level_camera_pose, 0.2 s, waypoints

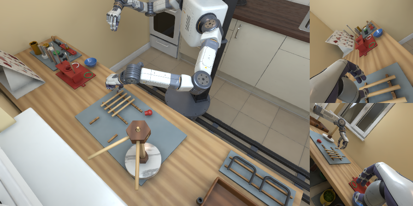R -275 642 1159, -17 87 -47, -20 -50 -84, 20, tips 15 29 124, 24 64 126, 6 64 125, -10 40 66, -21 39 60. L -215 721 671, -18 98 3, 86 17 -48, 19, tips 15 -30 124, 24 -64 125, 6 -64 125, -10 -40 66, -22 -39 59. Base. Camera 850, 0 78 62, 100 0 0
R431660540483587453480450416020t500500500i500500500m500500500r500500500l500500500 L446680418482598503586517452019t500500500i500500500m500500500r500500500l500500500 B500500500

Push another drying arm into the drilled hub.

Rt500499500r500500499 L444690424485599501579512439019m500501500r500500501l501500500
